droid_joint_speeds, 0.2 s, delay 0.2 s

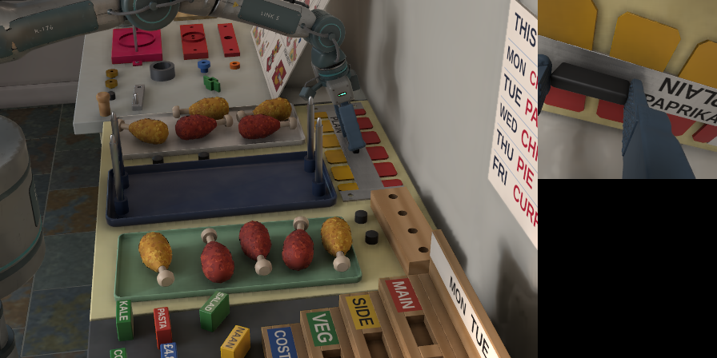R joints 2 75 39 -4 51 14, 855 -49 23, 25 -7 -97, 25 97 0, 70. Torso joints 266. Camera 77 -1534 912, 31 80 -52, 93 -38 -2

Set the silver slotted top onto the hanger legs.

[0.00, -0.17, 0.13, 0.00, 0.04, -0.01, 0.35, 0.000]
